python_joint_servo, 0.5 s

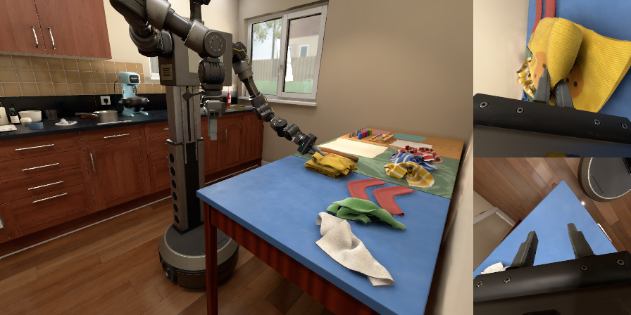R joints 102 32 -122 108 -63 2 104, 494 -251 1083, 0 0 -100, -87 49 0, 50. L joints 11 27 -30 79 11 -22 123, 638 337 913, 91 1 -42, -42 1 -91, 8. Torso joints 935. Base. Camera 1112 -724 1266, -68 66 -33, 69 72 2
right.servo_j([1.783, 0.555, -2.131, 1.890, -1.096, 0.035, 1.808])
right.gripper.move(0.050)
left.servo_j([0.194, 0.468, -0.520, 1.387, 0.189, -0.379, 2.153])
left.gripper.move(0.008)
torso.move(0.935)
base.move(0.000, 0.000, 0.000)

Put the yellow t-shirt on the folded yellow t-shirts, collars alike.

left.servo_j([0.164, 0.452, -0.525, 1.351, 0.238, -0.295, 2.132])
left.gripper.move(0.007)
